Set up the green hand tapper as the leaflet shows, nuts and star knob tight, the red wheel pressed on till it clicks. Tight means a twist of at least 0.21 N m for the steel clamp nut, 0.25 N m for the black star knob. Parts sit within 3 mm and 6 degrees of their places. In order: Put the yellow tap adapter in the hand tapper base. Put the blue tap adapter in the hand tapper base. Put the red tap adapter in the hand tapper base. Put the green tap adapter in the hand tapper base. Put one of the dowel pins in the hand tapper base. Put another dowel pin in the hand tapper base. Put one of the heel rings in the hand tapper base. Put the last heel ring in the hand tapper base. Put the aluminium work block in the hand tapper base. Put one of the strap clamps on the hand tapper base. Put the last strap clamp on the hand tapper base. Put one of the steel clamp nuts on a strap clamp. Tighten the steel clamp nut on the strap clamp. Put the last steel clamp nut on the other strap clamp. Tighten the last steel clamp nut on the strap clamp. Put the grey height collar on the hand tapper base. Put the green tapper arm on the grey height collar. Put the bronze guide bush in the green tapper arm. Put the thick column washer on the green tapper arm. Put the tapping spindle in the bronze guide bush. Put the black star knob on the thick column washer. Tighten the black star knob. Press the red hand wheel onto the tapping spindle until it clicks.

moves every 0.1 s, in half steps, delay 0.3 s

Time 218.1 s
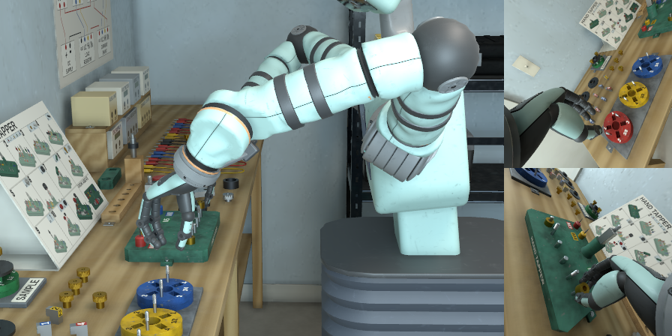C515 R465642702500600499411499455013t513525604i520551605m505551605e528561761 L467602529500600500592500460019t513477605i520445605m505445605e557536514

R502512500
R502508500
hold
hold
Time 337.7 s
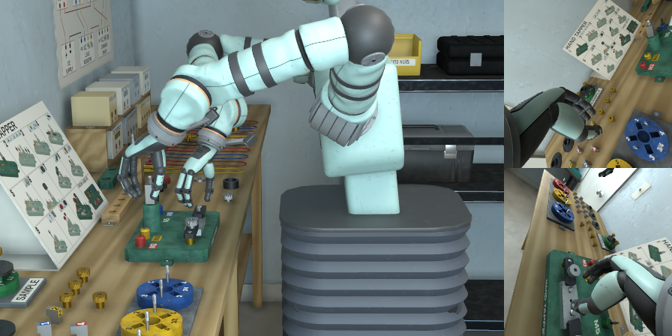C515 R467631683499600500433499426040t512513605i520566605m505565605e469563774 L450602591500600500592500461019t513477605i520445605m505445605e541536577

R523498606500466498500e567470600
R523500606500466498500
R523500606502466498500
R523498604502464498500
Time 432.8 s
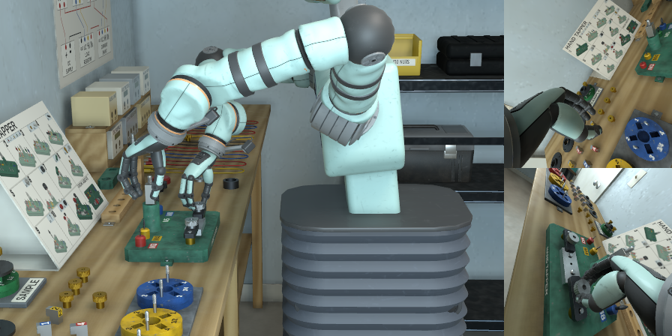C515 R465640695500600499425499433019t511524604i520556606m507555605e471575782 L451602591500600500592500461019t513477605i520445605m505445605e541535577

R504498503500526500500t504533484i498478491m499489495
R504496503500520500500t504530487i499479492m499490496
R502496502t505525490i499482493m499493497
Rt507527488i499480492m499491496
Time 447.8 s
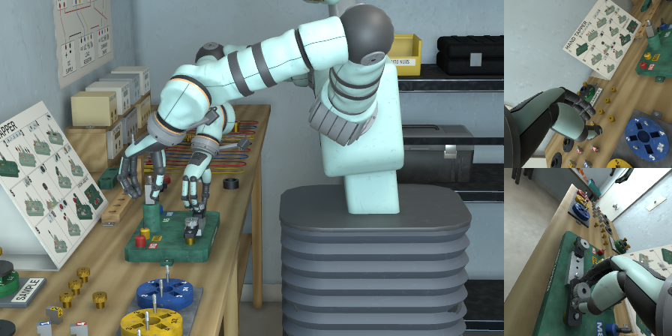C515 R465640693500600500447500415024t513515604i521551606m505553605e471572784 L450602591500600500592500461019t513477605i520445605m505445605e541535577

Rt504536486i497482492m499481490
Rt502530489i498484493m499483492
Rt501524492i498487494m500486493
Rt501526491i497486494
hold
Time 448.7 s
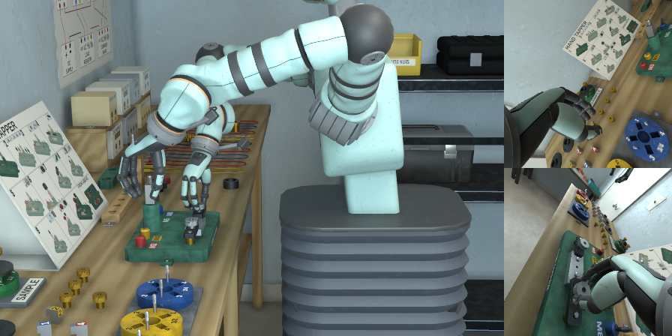C515 R464640693500600500447500415019t515519604i521551605m505550605e472572784 L450602591500600500592500461019t513476605i520445605m505445605e541535577

R502498502500526500500
R502496502500526500500
R501496504500526500500
R499498506500526500500
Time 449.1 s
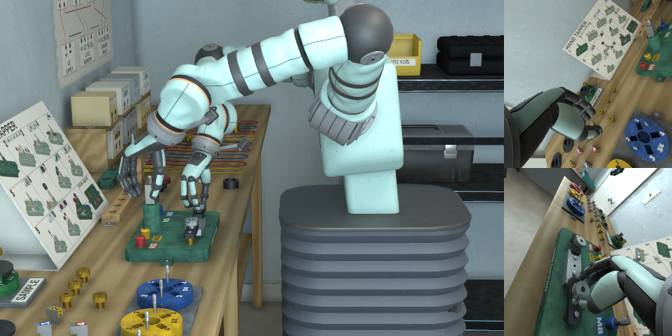C515 R464640694500600500437500422018t515518604i526548605m508550605e471574782 L450602591500600500592500461019t513477605i520445605m505445605e541535577

R499498506500524500500
R499496506500520502500t506535485
hold
R499498506500502500500
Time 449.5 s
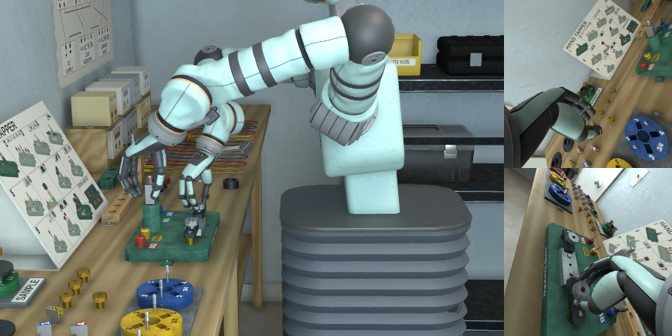C515 R464640694501600500423501437017t511519604i526548604m509551605e470575780 L451602591500600500592500461019t513477605i520445605m505445605e541535577

Rt509534485i491484492m495481490
hold
R499498504500496500500
R502498498500486500500t510534485i490483491m497481489
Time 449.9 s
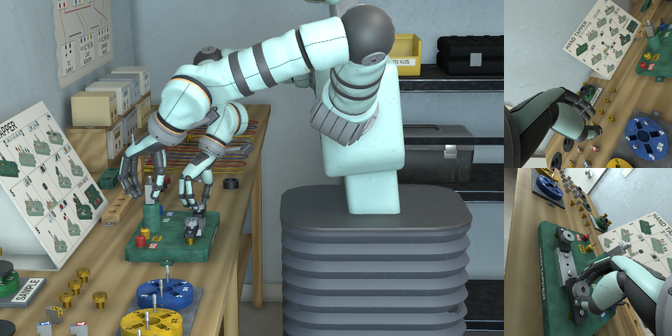C515 R464640694500600500419500442017t510519604i526548604m509551606e470575779 L451602591500600500592500461019t513477605i520445605m505445605e541535577

R505496497500480500500
R505496497
hold
hold
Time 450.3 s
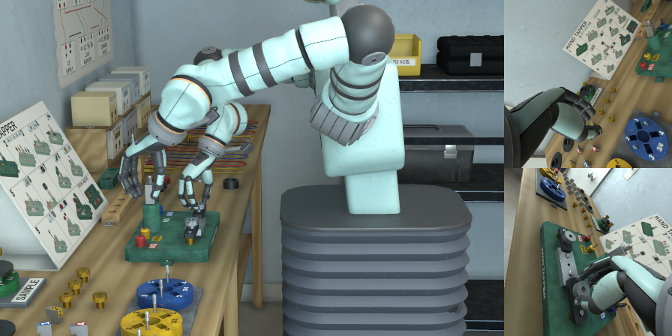C515 R464640694500600500423500436017t511519604i525548604m506550605e470575780 L451602591500600500592500461019t513477605i520445605m505445605e541535577

Rt509531488i493483492m499485492
Rt504514497i497494498m499493497
Rt500499500i501500500m499500500
Ri501501500m498501500
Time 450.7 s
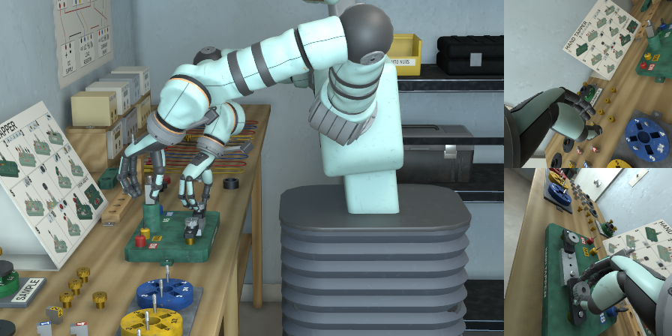C515 R464640694500600500425500434018t512519604i523548605m506550605e470575780 L450602591500600500592500461019t513477605i520445605m505445605e541535577

Rt501499500i501502500m500502500
Rt501499500i500503500m500502500
Rt501497500i501505500m500505500
Rt501494499i500512500m500513499
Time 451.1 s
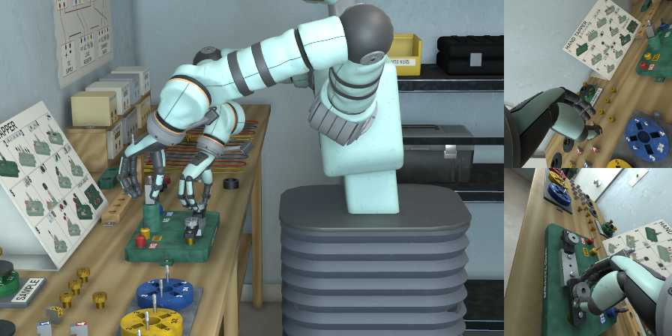C515 R464640693500600500425500434022t511516604i524550605m506552606e470575780 L450602591500600500592500461019t513477605i520445605m505445605e541535577

Rt501494500i498512500m500513499
Rt501499500m500508500
Rt500502500i497504500
Ri498502500
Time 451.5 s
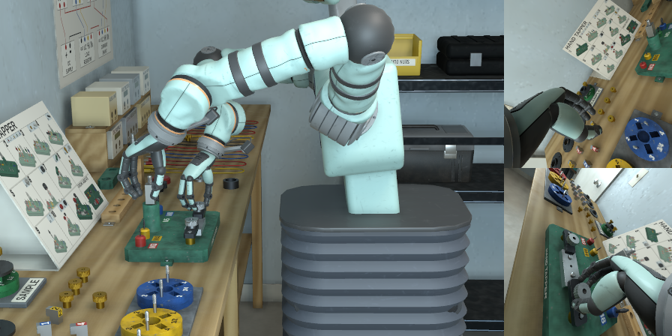C515 R465640693500600500425500434034t512512604i524558605m506560605e470575780 L451602591500600500592500461019t513477605i520445605m505445605e541535577

Rt500502500i498501500
hold
hold
R502486502
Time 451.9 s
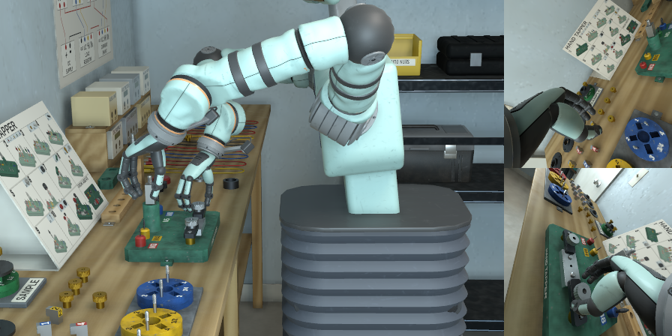C515 R465640693500600500425500434039t512513604i521564605m506565605e470575780 L451602591500600500592500461019t513477605i520445605m505445605e541535577

R502472500500498500500
R503466496500492500500
R502468488500484500500
R499472473500474502500
R497476459498468502500
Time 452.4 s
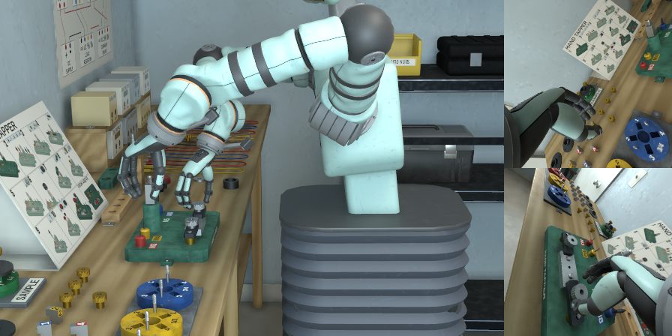C515 R465636693500600500426501433039t512513604i520565605m506565605e470571780 L450602591500600500592500461019t513477605i520445605m505445605e541535577

R499482451498466500500
R499486449500464500500
R500490447500464500500
R500494447498464500500
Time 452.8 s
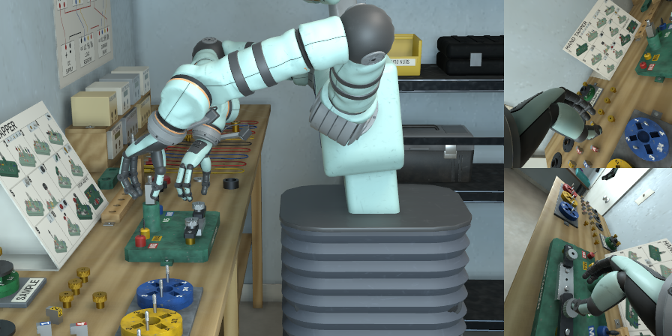C515 R464631686500600500442500419039t512513604i520565605m506565605e469568775 L451602591500600500592500461019t513477605i520445605m505445605e541535577

R499498451498466500500
R498502457498468502500
R500506467500474502500
R500512478500480500500
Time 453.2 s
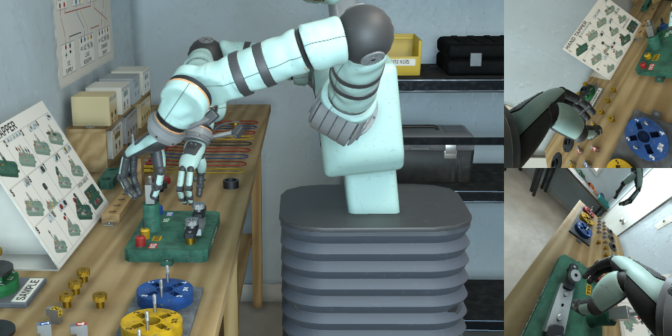C515 R464630673500600500466501406039t512513604i520565605m506565605e467568766 L451602591500600500592500461019t513477605i520445605m505445605e541535577

R503514486498488500500
R503512494
R502506500500498502500
R502500502
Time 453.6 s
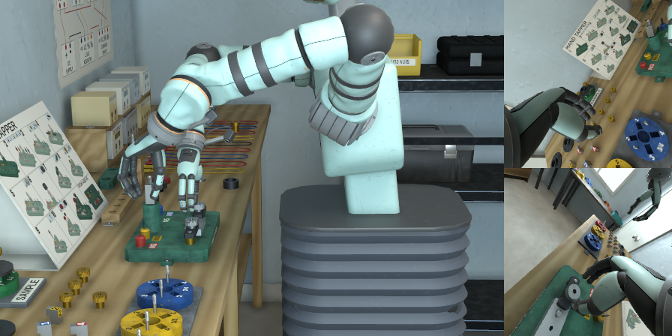C515 R464632666501600500484500401039t512513604i520565605m506565605e467572761 L451602591500600500592500461019t513477605i520445605m505445605e541535577

R502498502500500500500
hold
hold
R504506503
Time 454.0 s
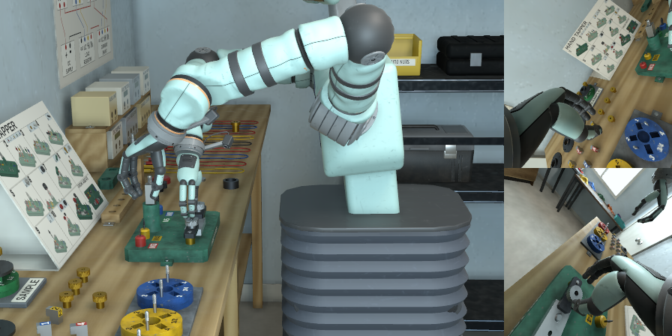C515 R464634665500600500486500401039t512513604i520565605m506565605e467573760 L451602591500600500592500461019t513477605i520445605m505445605e541535577

R506516501
R506518501
R504516501
R504514501
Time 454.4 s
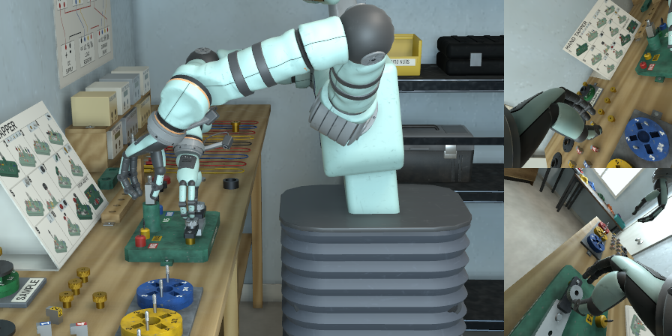C515 R464635665500600500486500401039t512513604i520565605m506565605e467574760 L451602591500600500592500461019t513477605i520445605m505445605e541535577

R504510503
hold
hold
hold
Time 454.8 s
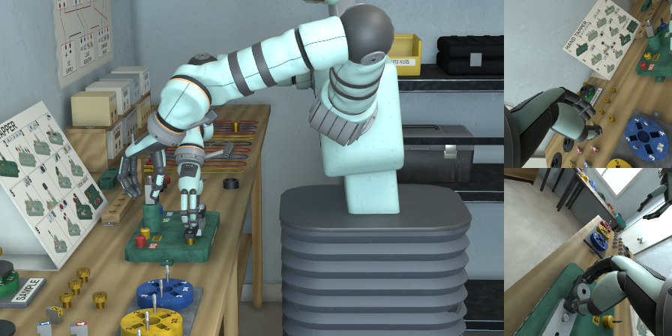C515 R464640665500600500486500401039t512513604i520565605m506565605e467577760 L451602591500600500592500461019t513477605i520445605m505445605e541535577

Rt500505501i500496501m500495500
hold
Rt500505500i500495500m500495500
Rt500505500i500494500m500494500
Rt500506500i500493500m500495500
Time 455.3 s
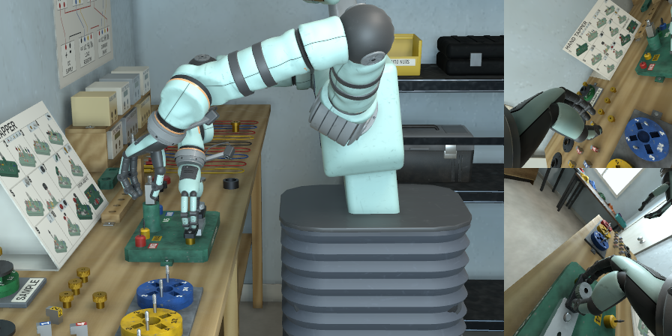C515 R464640665500600500486500401035t513515605i520563605m506563605e467577760 L451602591500600500592500461019t513477605i520445605m505445605e541535577

Rt500500499m500494500
Ri500494500m500494500
Ri500493500m500499500
Ri500493499
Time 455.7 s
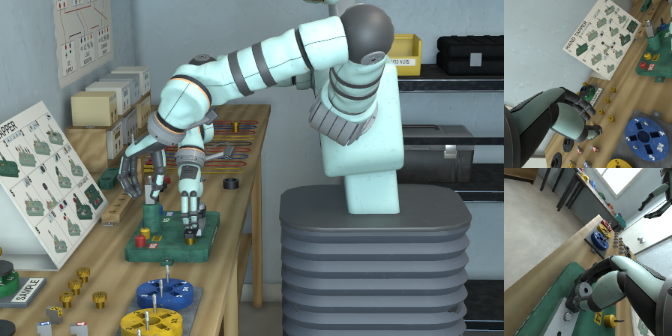C515 R464640666500600500486500401024t513519605i520555606m506556606e467577760 L451602591500600500592500461019t513477605i520445605m505445605e541535577

Ri500496499m499498499
Rt501513498i499494498m499492497
Rt502523494i498490496m499488495
Rt503528491i497487494m499486494
Rt502524492i497488495
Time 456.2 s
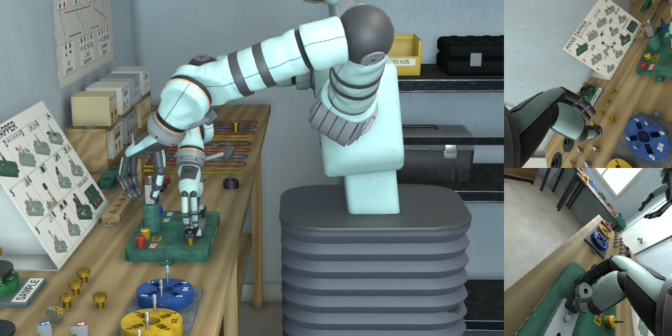C515 R464640665500600500486500401023t513517604i521550606m505555606e467577760 L451602591500600500592500461019t513477605i520445605m505445605e541535577

Rt502526491i497487495m500485494
Rt502529489i497485494m500483493
Rt502532487i497483493m500482492
hold
Rt502534485m498481490
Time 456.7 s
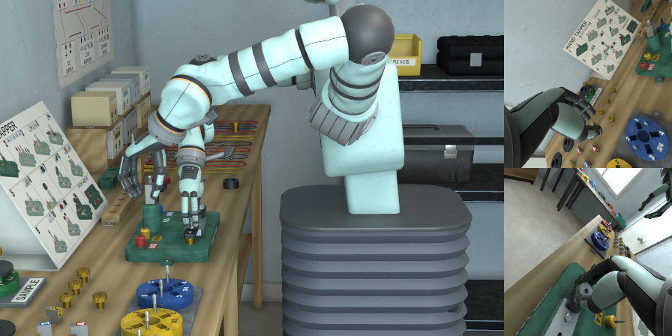C515 R464640665500600500486500401018t514521604i520549605m506553606e467577760 L451602591500600500592500461019t513477605i520445605m505445605e541535577

R502498502500508500500i494485493
R500498502500524500500
R498496502502524500500
R493496503502514502500
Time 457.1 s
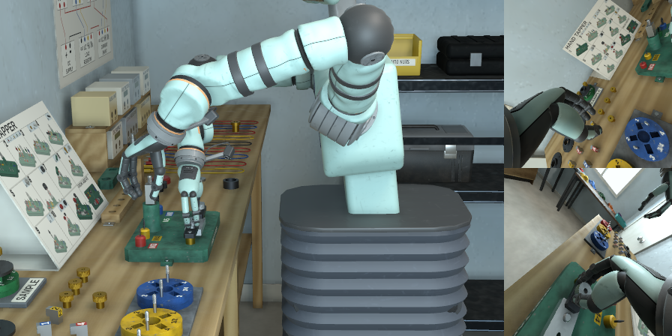C515 R464640665500600500483500401016t514521604i522547605m501552605e467577760 L451602591500600500592500461019t513477605i520445605m505445605e541535577

hold
hold
hold
R491498506500516500500t503533485m505481490
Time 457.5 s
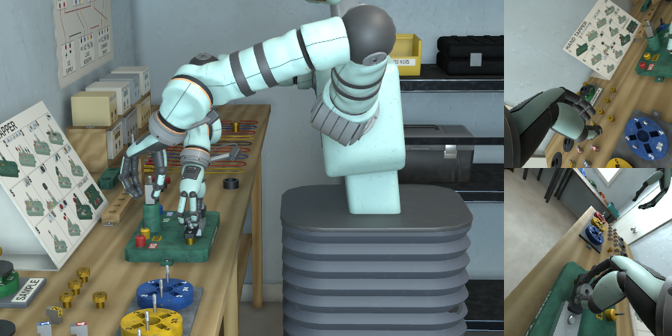C515 R465640665500600501472501404016t512521604i519548605m499552605e467576759 L451602591500600500592500461019t513477605i520445605m505445605e541536577

R489498506500530500500
R489498506500522502500
Rm499481491
hold
hold
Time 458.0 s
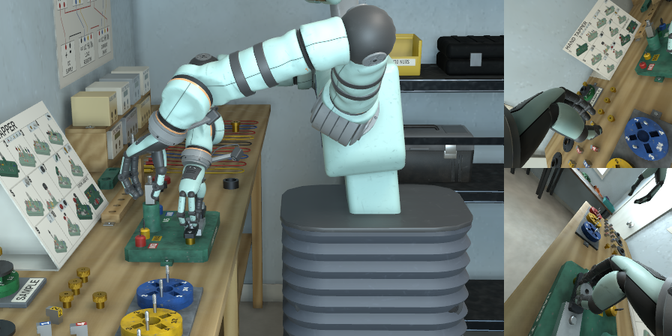C515 R464640665501600500461501408018t510520604i519548605m506553606e467577758 L451602591499600500592501461019t513477605i520445605m505445605e541536577

R488498510502518500500
R486498512502530500500
R484498509500522502500t507533486i497484492
hold
